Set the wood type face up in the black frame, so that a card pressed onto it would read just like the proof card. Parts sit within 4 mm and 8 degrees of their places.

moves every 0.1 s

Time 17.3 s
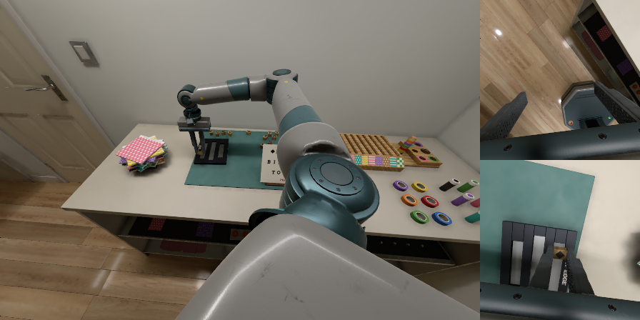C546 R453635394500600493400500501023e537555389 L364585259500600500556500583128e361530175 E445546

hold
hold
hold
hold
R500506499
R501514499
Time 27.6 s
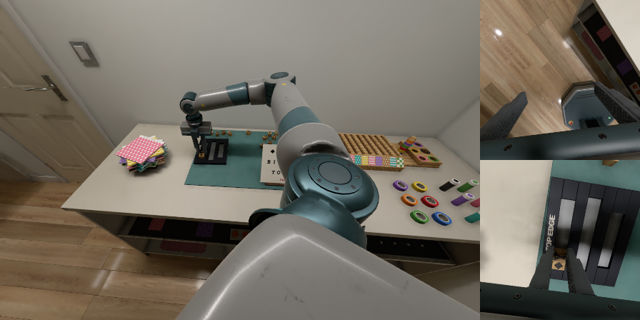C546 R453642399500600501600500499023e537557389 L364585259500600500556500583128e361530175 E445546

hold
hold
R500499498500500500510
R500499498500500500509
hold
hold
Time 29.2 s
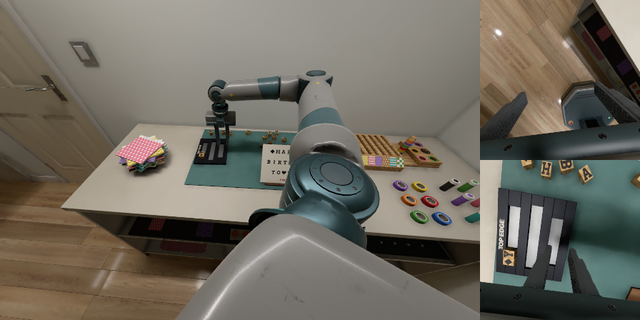C546 R484633407499600500600501502032e563554385 L364585259500600500556500583128e361530175 E445546

R578499518500497499500
R578499518
R578499518500498499500
R578498518500498500500
R578498519500498500500
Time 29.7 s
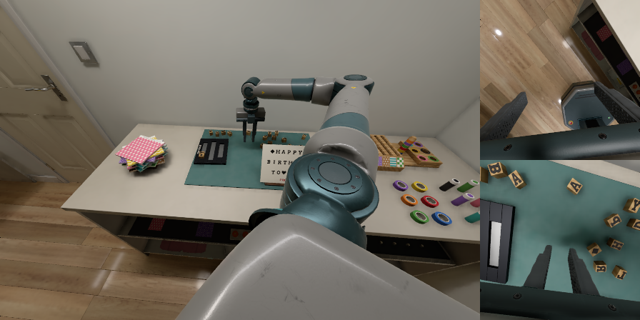C546 R516633415499600500600501506032e588554374 L363585259500600500556500583128e361530175 E445546

R578498519500497499500e541501472 Le500500502
R578499518e536503472
R578499518501498499500
R575500517501498500500
R570501516501498500500
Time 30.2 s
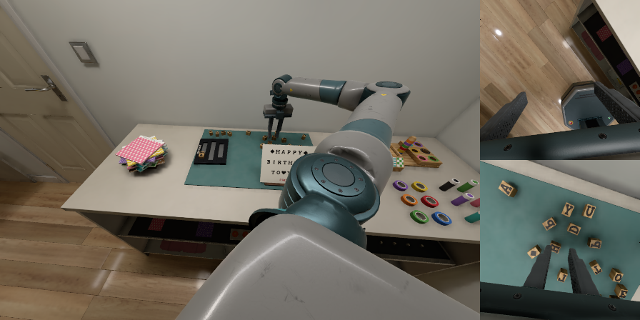C546 R548634424499600500600501509032e604555362 L363585259500600500556500583128e361530175 E445546

R559503514
R545506511500499499500
R529507506500499499500
R515504502
R506501500
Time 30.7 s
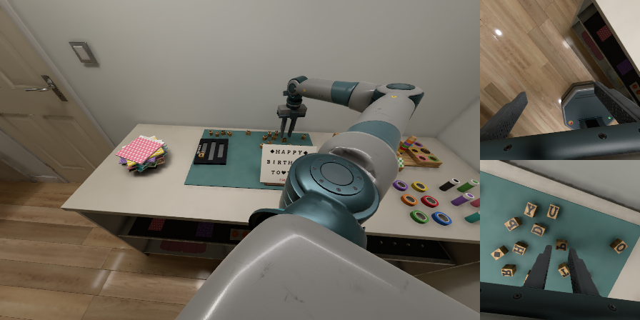C546 R563636428500600500599500511032e609554357 L363585259500600500556500583128e361530175 E445546

hold
hold
hold
R500507499
R500515499
R500520499e495504504
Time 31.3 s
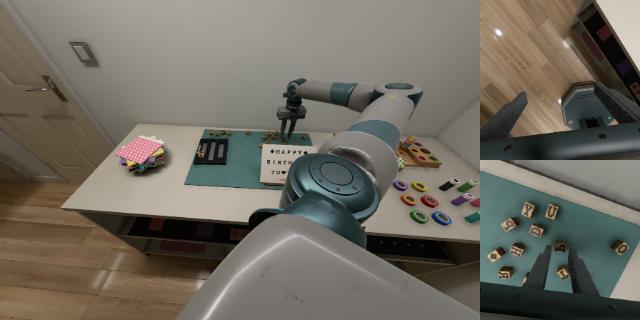C546 R564639428500600500599500511032e609554358 L363585259500600500556500583128e361530175 E445546

R500517499
R500511500
R500504499501499500487
hold
hold
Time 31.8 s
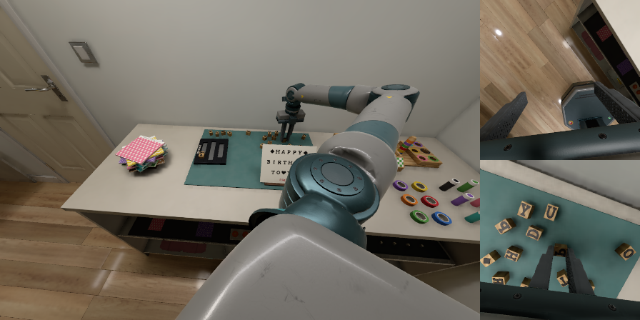C546 R564643428500600500599500512023e608555358 L363585259500600500556500583128e361530175 E445546

R500499499500500500500
R500497499
R500486499500500500494
R499474498500502500500
R490468496500509500500
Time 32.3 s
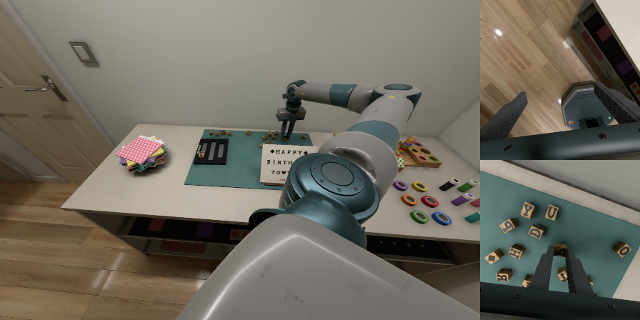C546 R563639428500600500599500510023e609555357 L363585259500600500556500583128e361530175 E445546

R478470494500519500500
R461478491500533500500
R448487489500544500500e481500517
R439493486500550501500e477502521
R436496486500553501500e473502523
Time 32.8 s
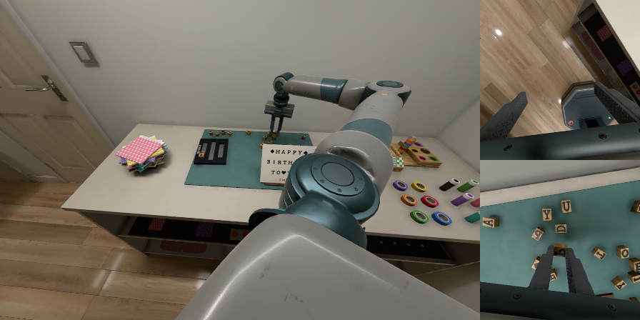C546 R545632424501600501591500458023e604554362 L363585259500600500556500583128e361530175 E445546

R436498485500555501500
R436499485500555501500
R436499485500555501500
R435498485500555501500
R435498485500555501500
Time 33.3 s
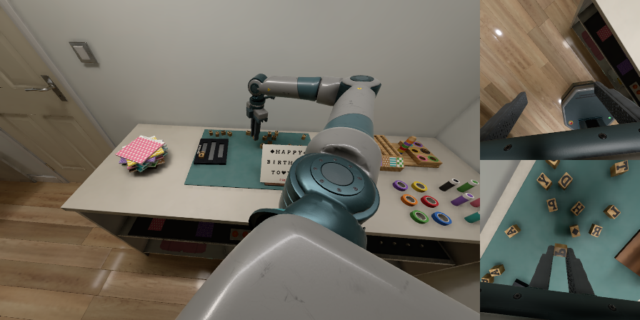C546 R520632419501600500540500408023e591554372 L363585259500600500556500583128e361530175 E445546

R434498485500556501500
R434499485500556501500
R433499485500557501500e449499524
R432499485500559501500e446498523
R431498484500560501500e443497522
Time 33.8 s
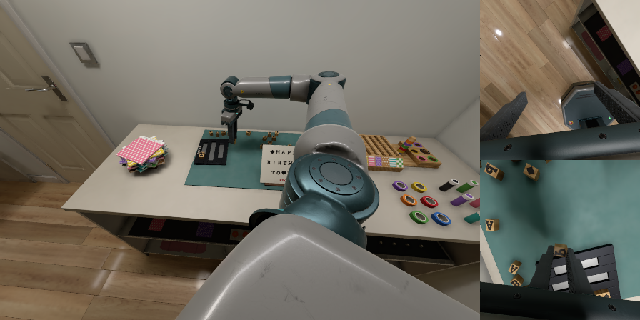C546 R489632412500600500452500412023e571554382 L363586259500600500556500583128e361530175 E445546

R430498484501560500500
R430498484501560500500
R432499485501558500500
R436502485500555501500
R448505488500545501500
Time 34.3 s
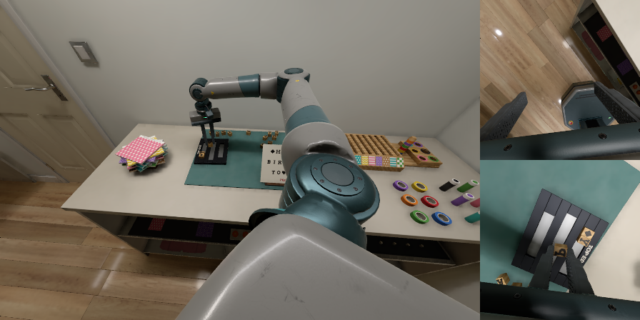C546 R461632406501600500403500478023e546554388 L364585259500600500556500583128e361529175 E445546

R462509491500533501500
R478507494501520501500e475501502
hold
hold
hold
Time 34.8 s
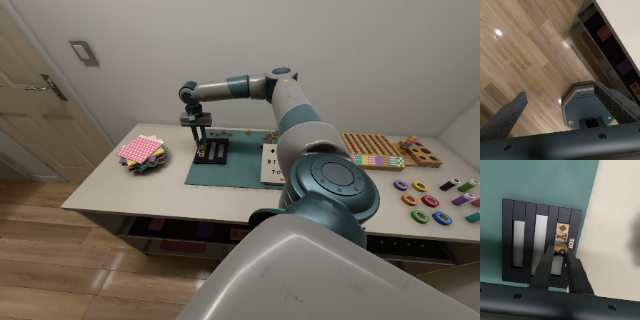C546 R453634404500600500400500501023e537554389 L364585259500600500556500583128e361529175 E445546

hold
hold
R500507499
R501515499
R501518498
R501515499
